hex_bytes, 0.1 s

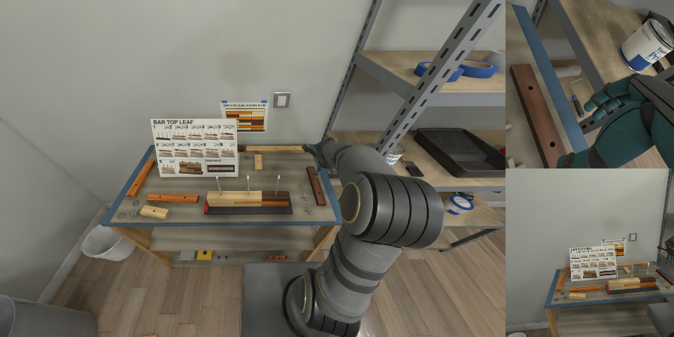R 290 526 469, -11 99 6, 86 6 51, 54, tips 13 6 105, 18 73 105, 3 72 105. Base. Head 0 47. Camera 712, 0 73 68, 100 0 0

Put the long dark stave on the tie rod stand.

86A88A8E67DD7CB934547800800800800800800800800800800800800800800
